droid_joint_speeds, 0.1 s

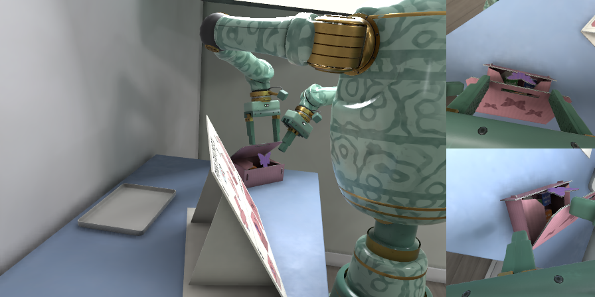R joints 66 28 -84 89 103 -61 67, 461 -2 99, -3 58 -81, -3 81 58, 0. L joints 100 23 -116 92 133 -85 88, 427 106 149, -26 -1 -97, -4 100 0, 89. Torso joints 378. Base. Camera -517 836 467, 82 -50 -29, -51 -86 5

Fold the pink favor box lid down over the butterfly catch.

[0.00, 0.00, 0.00, 0.00, 0.00, 0.00, 0.00, 1.00, -0.10, 0.00, -0.04, 0.09, -0.18, 0.14, 0.06, 0.20, 0.000, 0.000, 0.000, 0.00]
